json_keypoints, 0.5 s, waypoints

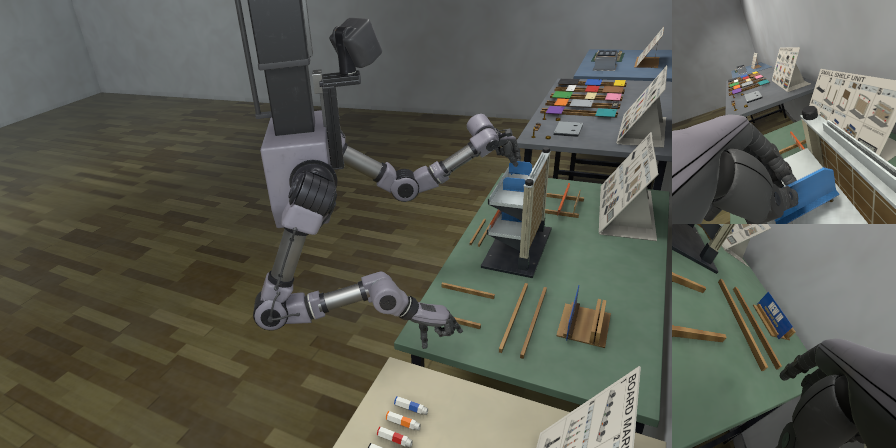R 351 -304 85, 26 -11 -96, 96 12 24, 64, tips 15 -7 125, 25 100 126, 5 44 74, -11 41 66, -27 38 59. L 728 308 315, 38 -14 -92, -56 -82 -11, 0, tips 15 -41 124, 21 -54 125, 5 -52 125, -12 -43 56, -28 -40 51. Base. Camera 145 -1408 1095, -4 87 -49, 99 -1 -10
{"right": {"points": [319.8, -290.0, 200.5, 310.3, -308.5, 75.2, 390.8, -298.7, 95.5], "thumb": [14.7, -6.9, 124.6], "index": [25.3, 99.7, 126.2], "middle": [5.0, 43.7, 74.3], "ring": [-11.4, 40.6, 65.8], "little": [-27.0, 37.6, 59.4]}, "left": {"points": [682.8, 324.6, 424.8, 722.6, 299.8, 313.9, 733.9, 316.1, 316.0], "thumb": [15.3, -41.4, 123.8], "index": [21.0, -53.7, 124.8], "middle": [5.0, -52.4, 125.2], "ring": [-11.7, -42.6, 55.9], "little": [-27.8, -40.4, 51.0]}, "base": [0.0, 0.0, 0.000]}

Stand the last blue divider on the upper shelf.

{"right": {"thumb": [14.6, -7.0, 124.6], "index": [25.7, 99.6, 126.2], "middle": [5.0, 43.7, 74.4], "ring": [-11.6, 40.5, 65.2], "little": [-27.1, 37.7, 59.2]}, "left": {"points": [686.9, 325.7, 421.9, 726.0, 300.3, 310.9, 736.9, 317.0, 312.7], "thumb": [19.0, -69.8, 109.1], "index": [20.0, -37.7, 117.1], "middle": [5.0, -37.6, 116.2], "ring": [-11.6, -42.7, 55.9], "little": [-27.4, -39.7, 50.7]}, "base": [-0.1, 0.2, 0.000]}
